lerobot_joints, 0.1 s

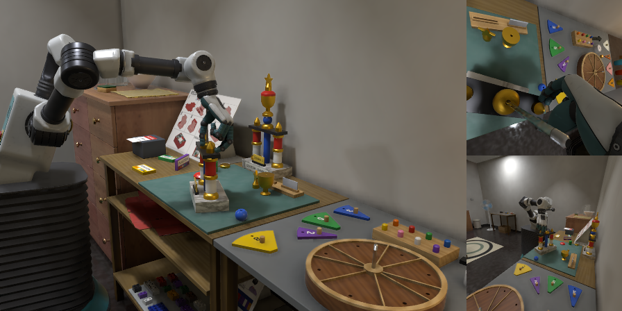R joints 10 133 83 117 -73 33, 498 -571 925, -36 8 -93, 73 -59 -34, 31, tips 15 24 124, 23 70 126, 6 70 125, -10 41 66, -21 39 59. Torso joints 77. Base. Camera 4 -1609 1210, 46 85 -27, 88 -48 0
{"j1.pos": 10.0, "j2.pos": 132.6, "j3.pos": 82.8, "j4.pos": 116.8, "j5.pos": -72.5, "j6.pos": 32.6, "grip.pos": 33, "thumb_x.pos": 14.9, "thumb_y.pos": 23.8, "thumb_z.pos": 124.1, "index_x.pos": 23.3, "index_y.pos": 69.8, "index_z.pos": 125.9, "middle_x.pos": 6.4, "middle_y.pos": 70.2, "middle_z.pos": 125.2, "ring_x.pos": -9.8, "ring_y.pos": 40.5, "ring_z.pos": 65.6, "little_x.pos": -21.1, "little_y.pos": 38.9, "little_z.pos": 59.5, "t1.pos": 76.9, "forward.pos": 0.0, "left.pos": 0.0, "turn_left.pos": 0.0}

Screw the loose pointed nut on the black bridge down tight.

{"j1.pos": 13.0, "j2.pos": 130.5, "j3.pos": 83.4, "j4.pos": 121.2, "j5.pos": -68.7, "j6.pos": 4.0, "grip.pos": 33, "thumb_x.pos": 15.1, "thumb_y.pos": 23.8, "thumb_z.pos": 124.1, "index_x.pos": 24.4, "index_y.pos": 70.8, "index_z.pos": 125.9, "middle_x.pos": 6.4, "middle_y.pos": 70.3, "middle_z.pos": 125.2, "ring_x.pos": -9.8, "ring_y.pos": 40.6, "ring_z.pos": 65.7, "little_x.pos": -20.8, "little_y.pos": 38.9, "little_z.pos": 59.4, "t1.pos": 76.8, "forward.pos": 0.0, "left.pos": -0.1, "turn_left.pos": 0.0}
